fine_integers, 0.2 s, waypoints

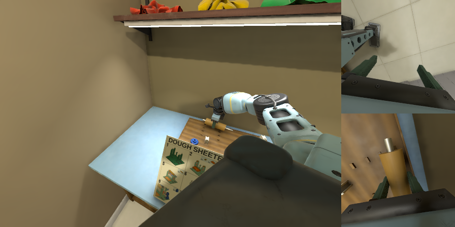R 448 -683 875, 6 -13 -99, 39 -91 14, 47. L 14 323 417, -1 0 -100, 2 100 0, 110. Base. Camera 105 -50 1443, 67 -46 -59, -57 -82 0
44815,-68335,87547,29437,6043,515,4746,1416,32320,41721,-269,-31332,73,11000,0,0,0

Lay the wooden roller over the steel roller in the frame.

44356,-68142,89449,29904,3842,552,3751,1382,32347,41710,-268,-31327,74,11000,0,-2,0
